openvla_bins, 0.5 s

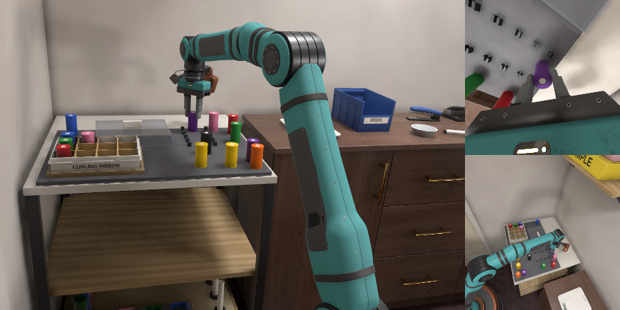R -138 -143 1508, -6 93 35, -85 -23 47, 34. Camera 481, 6 -93 -35

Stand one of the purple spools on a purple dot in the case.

123 103 110 128 128 128 65
